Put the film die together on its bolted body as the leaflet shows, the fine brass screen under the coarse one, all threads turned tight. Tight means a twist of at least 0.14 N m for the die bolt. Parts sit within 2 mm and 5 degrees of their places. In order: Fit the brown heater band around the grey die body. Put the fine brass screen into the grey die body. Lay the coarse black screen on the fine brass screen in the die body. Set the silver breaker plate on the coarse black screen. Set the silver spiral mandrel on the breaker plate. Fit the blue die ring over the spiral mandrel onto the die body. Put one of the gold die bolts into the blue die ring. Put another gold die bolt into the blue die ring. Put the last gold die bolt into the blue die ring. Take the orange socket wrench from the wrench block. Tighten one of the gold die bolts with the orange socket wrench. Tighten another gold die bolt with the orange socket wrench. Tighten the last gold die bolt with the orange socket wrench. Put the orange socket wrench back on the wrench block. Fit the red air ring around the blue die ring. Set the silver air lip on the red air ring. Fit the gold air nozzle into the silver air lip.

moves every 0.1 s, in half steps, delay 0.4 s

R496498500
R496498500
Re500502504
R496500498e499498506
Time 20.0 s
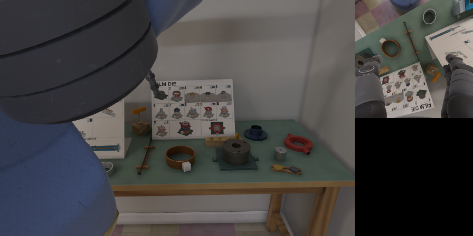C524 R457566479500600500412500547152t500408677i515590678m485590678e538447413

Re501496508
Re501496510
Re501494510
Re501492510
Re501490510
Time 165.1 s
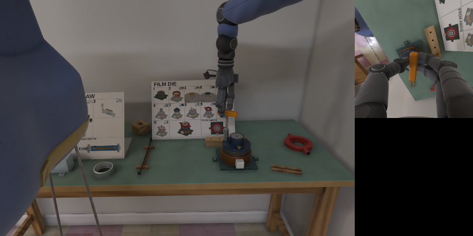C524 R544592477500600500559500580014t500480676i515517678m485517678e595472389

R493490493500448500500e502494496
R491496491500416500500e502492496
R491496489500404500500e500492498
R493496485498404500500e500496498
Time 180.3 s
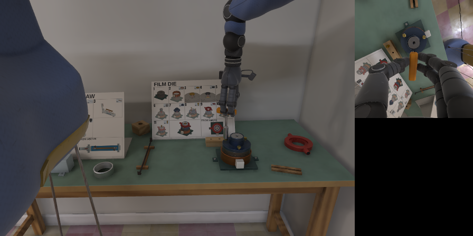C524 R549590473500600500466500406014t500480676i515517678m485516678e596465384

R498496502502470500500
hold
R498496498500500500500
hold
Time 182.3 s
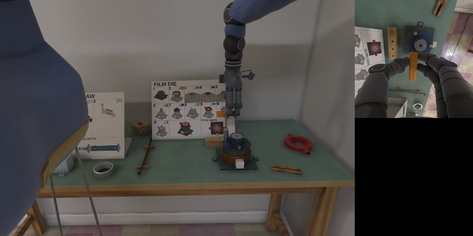C524 R550593474500600500486500401014t500480676i515516678m485516678e596466385

R487496493500592500500e500508500
R486496495500594500500
R486496497500592500500
R486496499500592500500
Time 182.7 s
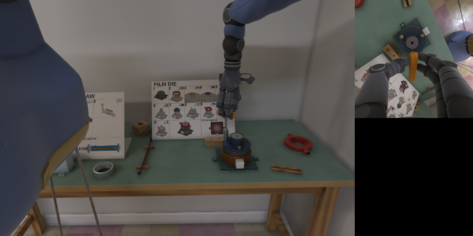C524 R548593472500600500425500433014t500480676i515516678m485516678e596468383

R486496501500592500500e500506504
R486496503500592500500e497504508
R488496503500592500500e495506510
R490496505500594500500e500510504
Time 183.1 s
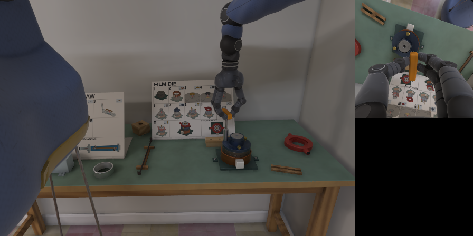C524 R546593471500600500400500498014t500480676i515516678m485516678e596470384

R491496507502594500500e498508504
R491496507502594500500
R493496509500594500500
R495496510500596500500
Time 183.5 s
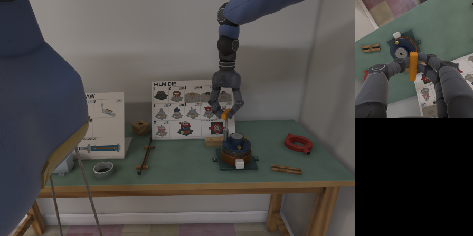C524 R544593472500600500423500563014t500480676i515516678m485516678e596471386

R497496510500596500500e499506506
R499496510500596498500e499504508
R501496510502596498500e500504504
R503496508502596498500
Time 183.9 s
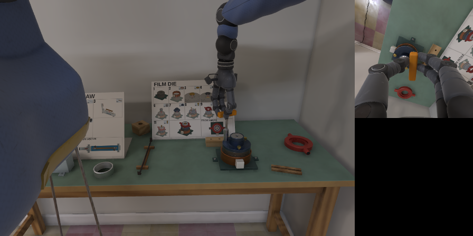C524 R543593474500600500474500597014t500480676i515516678m485516678e595472387

R506492505500582500500
R502488500500544500500
R498484500
R496482500
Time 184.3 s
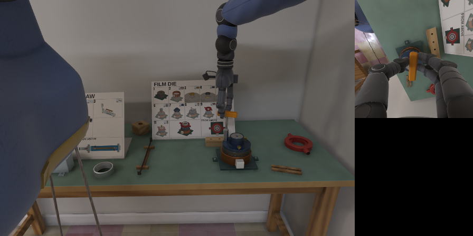C524 R544593477500600500554500584014t500480676i515516678m485516678e595473388

R494484497500484500500
R493490493500448500500
R491494489500416500500e502492496
R491496487500404500500e500488498
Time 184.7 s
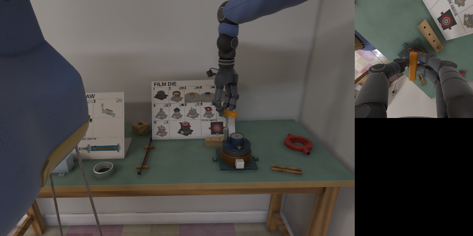C524 R544591478500600500569500572014t500480676i515516678m485516678e595474388

R493496487500404500500e503494494
R495496486498404500500e502494496
R497496486498404500500e505496492
R499496488500404500500e503494492
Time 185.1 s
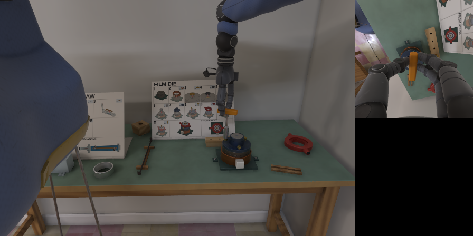C524 R543590476500600500522500598014t500480676i515516678m485516678e595472387

R503496486500406500500
R505494488500408500500
R505496490500408500500
R505496492500406500500e503494492
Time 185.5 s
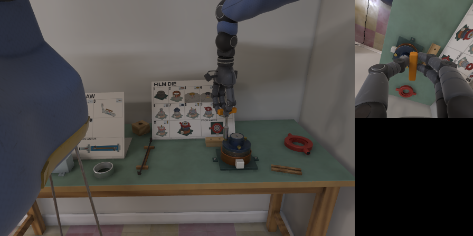C524 R543590473500600500451500587014t500480676i515516678m485516678e596470386

R507496493500408500500e503488492
R506494495500408500500
R508496497500408500500
R510496501500406500500
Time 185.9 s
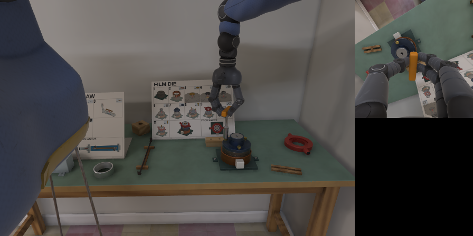C524 R545590471500600500406500535014t500480676i515516678m485516678e596470384

R510496501500408500500e500496498
R508496503500408500500e500492500
R506494505500408500500e497490506
R504494504500408500500
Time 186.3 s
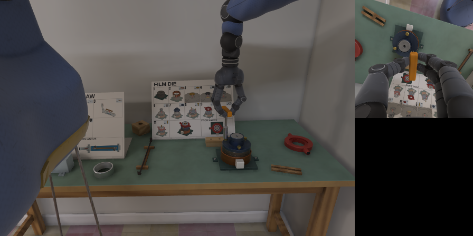C524 R547590471500600500406500466014t500480676i515516678m485516678e597469383

R503496506500408500500
R503498508500408500500e497494508
R501496510502406500500e497490508
R499496510502406500500e495492512
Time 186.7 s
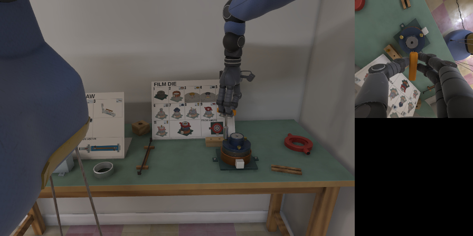C524 R549590473500600500451500413014t500480676i515516678m485516678e596466383

R497498506500432500500
R496498502500470500500
hold
hold
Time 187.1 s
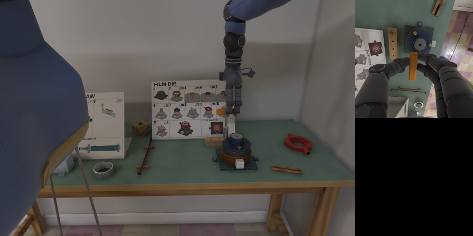C524 R550590475500600500510500401014t500480676i515516678m485516678e596465385

R498496498
R498500498
R498506498
R498506498t500523490i500482493m500480490
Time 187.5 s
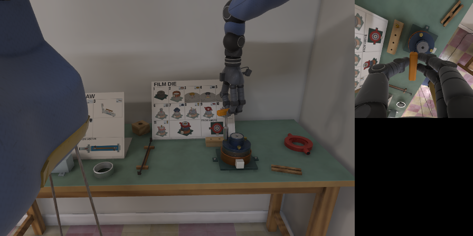C524 R550590475500600500532500405014t500480676i515516678m485516678e595464386

R498504498
R496502498
R496498498
R496496498500498500500
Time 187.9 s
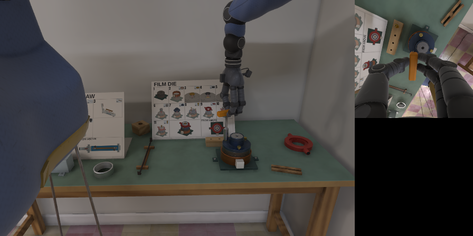C524 R550592475500600500532500405014t500480676i515516678m485516678e595465386

hold
R498496498
R498496496500510500500
R497496492500544500500
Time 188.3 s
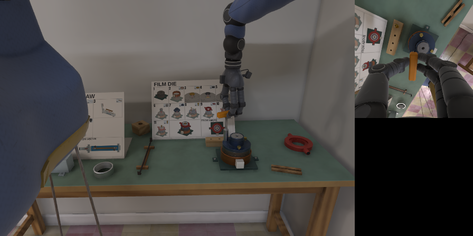C524 R550593475500600500532500405014t500480676i515516678m485516677e595465386

R497496488500576500500
R495496488500590500500e503508492
R493496487500592500500e503508492
R491496489500594500500e503510492
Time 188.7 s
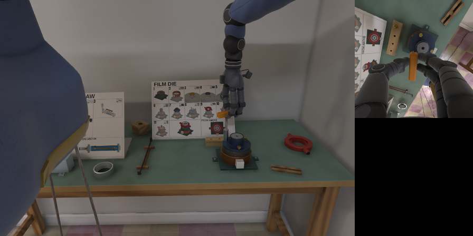C524 R550593475500600500518500402014t500480676i515516678m485516677e595466386

R489496491500594500500e503508494
R489496491498594500500
R487496493498592500500
R486496495500592500500
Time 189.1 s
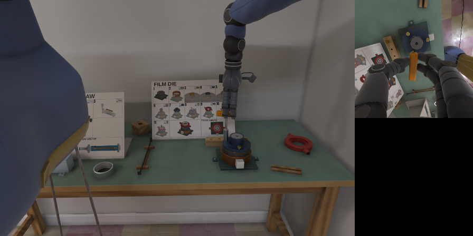C524 R549593472500600500451500413014t500480676i515516678m485516677e596467383

R486496497500592500500e500508500
R484496497500592500500e500506502
R484496501500594500500e500504504
R486496503500594500500
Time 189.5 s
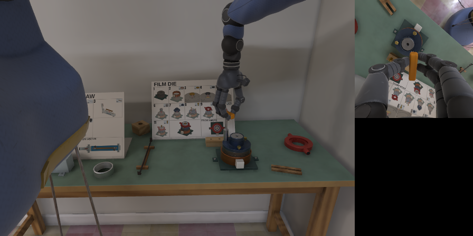C524 R547593471500600500406500466014t500480676i515516678m485516677e596470383

R488496505500592500500
R490496505502592500500
R491496507502592498500
R491496509500592500500
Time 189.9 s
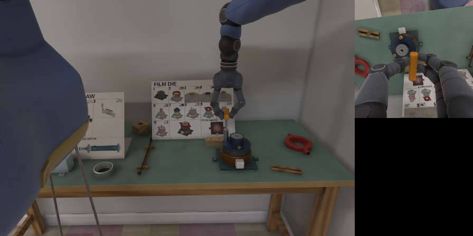C524 R545593471500600500404500527014t500480676i515516678m485516677e596470384

R493496509500594500500
R497496510502594498500
R499496510502594498500
R499496510500596500500e497492512
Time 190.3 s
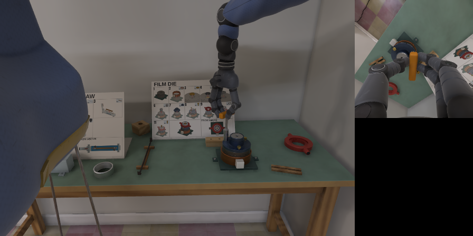C524 R543593473500600500451500587014t500480676i515516678m485516677e596473386

R501496510500596500500e497488512
R505496508502596498500e500502502
R504494504502582498500e502510500
R502488502500544498500
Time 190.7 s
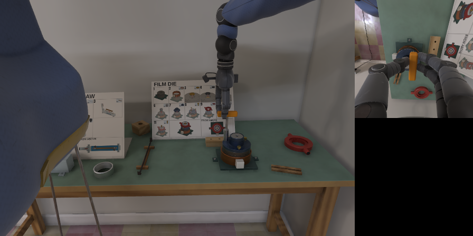C524 R543593476500600500521500598014t500480676i515516678m485516677e595474388

R498484500500512500500
R496480500
R494484495500484498500
R493490491500448498500
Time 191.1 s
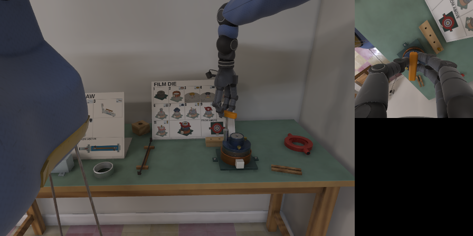C524 R544593478500600500569500573014t500480676i515516678m485516677e595474388

R491496489500416500500
R493496487500406500500e502492496
R493496487498404500500e500488500
R495496488498404500500e502492498
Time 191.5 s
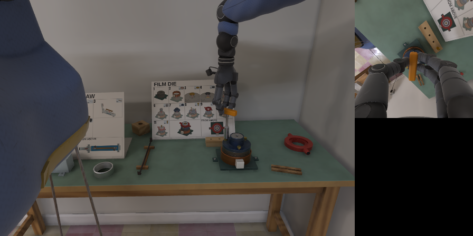C524 R544590477500600500556499583014t500480676i515516678m485516677e595474388

R497498486500404500500e505500488
R499492488500404502500e505494486
R501498486498406500500e505496492
R505496488500406500500e501498492
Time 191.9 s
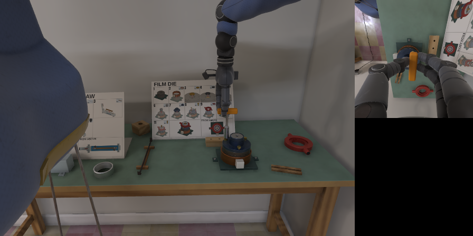C524 R543591475500600500496500600014t500480676i515516678m485516677e595472387

R505494490500406500500e503496490
R505498490500408500500e503500490
R507494493500408500500e503492492
R508494495500408500500
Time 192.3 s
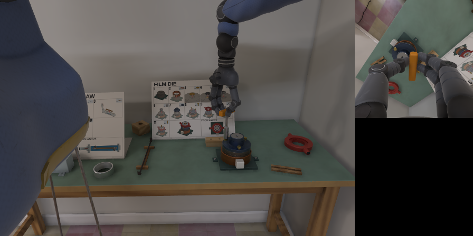C524 R544590473500600500425500566014t500480676i515516678m485516677e596470385

R508496497500408500500
R508496499500408500500
R510496501500408500500e498492502
R508496503500408500500e500492500
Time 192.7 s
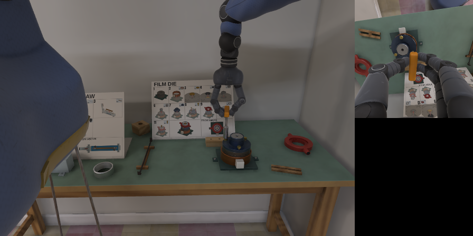C524 R546590471500600500400500502014t500480676i515516678m485516677e597469383

R506494505500408500500e500492502
R506494505500408500500
R505496506500408500500
R503498508500406500500t500524489i500482492m500481491e497496508
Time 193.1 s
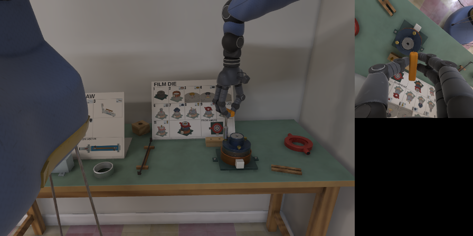C524 R548590472500600500422500437014t500480676i515516678m485516677e597468383

R501496510502406500500e495494510
R497494510502406500500e495492510
R495494510500406500500e495494514
R495494510500404500500e495492514
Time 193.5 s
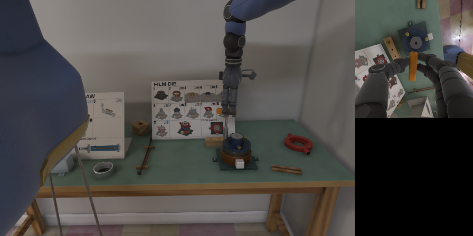C524 R550590474500600500482500402014t500480676i515516678m485516677e596466384

R493496509500404500500e495490516
R491498507500404500500e495492514
R488498505500404500500e495494514
R488498505500408500500e495494514
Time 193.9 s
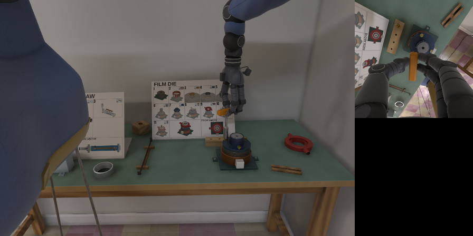C524 R550590476500600500552500414014t500480676i515516678m485516677e595464387

R492496503500440500500
hold
hold
R498494498
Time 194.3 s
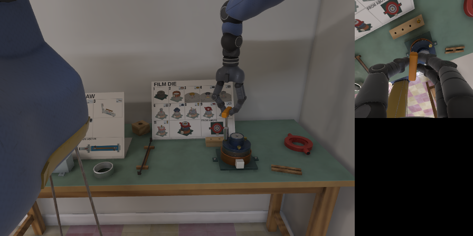C524 R548591478501600500595499469014t500480676i515516678m485516677e594462390

R498494498500500500500
R496500498
R494504499
R496506500
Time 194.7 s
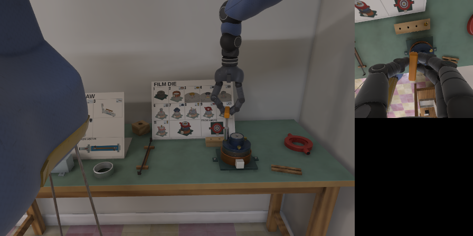C524 R548591478501600500598499479014t500480676i515516678m485516677e593461390

R498506498
R498504498
hold
hold
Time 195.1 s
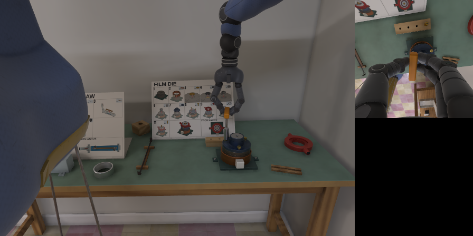C524 R547592478501600500598499479014t500480676i515516678m485516677e593462391

hold
R501496494500540500500
R505496492500582500500
R507496491500598500500e505512488
R507496489500596500500e505508486
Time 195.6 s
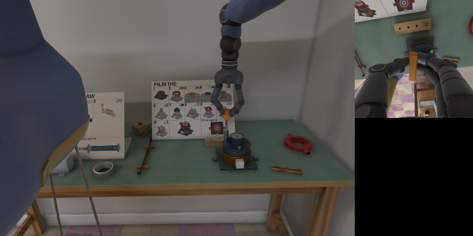C524 R547593478500600500598500479014t500480676i515516678m485516677e593462391

R503496486500594498500e505514486
R501496486500594498500e505516486
R499496488500596500500e505512488
R495496488500596500500e505512488
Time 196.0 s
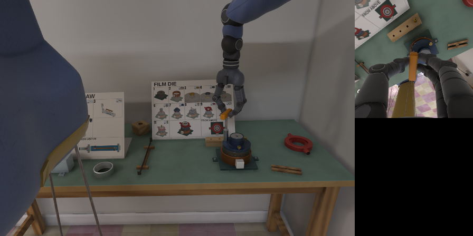C524 R549593477500600500570500429014t500480676i515516678m485516677e595464388

R493496485500594500500e503512490
R493496487500592500500e503508492
R491494489500592500500
R489496489500592500500
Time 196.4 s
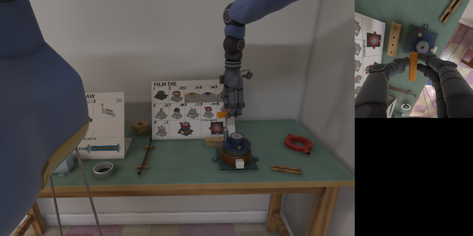C524 R550593475500600500505500400014t500480676i515516678m485516677e596467385

R489496491500592500500
R487496493500592500500
R484496495500590500500
R486496497500590500500e498500504
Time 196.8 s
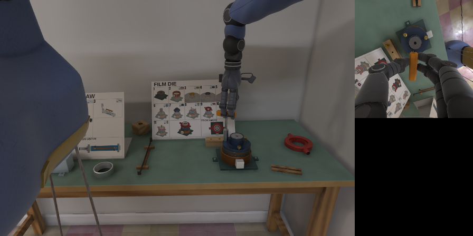C524 R549593473500600500446500416014t500480676i515516678m485516677e596468384

R486496499500590500500e500498504
R486496501500592500500e500504504
R486496503500592500500
R488496505502592500500
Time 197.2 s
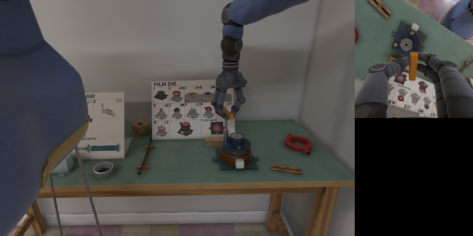C524 R546593471501600500403500478014t500480676i515516678m485516677e596471383

R490496505502594500500
R489496507500590500500e499504508
R491496507500574500500
R494496505502560500500
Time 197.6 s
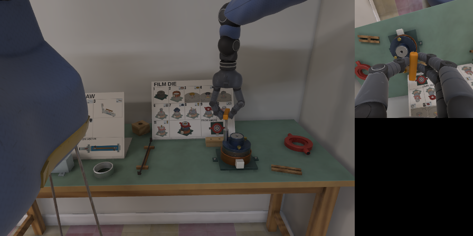C524 R544593472500600500411500545014t500480676i515516678m485516677e596472385

R496496504502552500500
R496494504500552500500
R497494506500552500500
R497496506502550500500
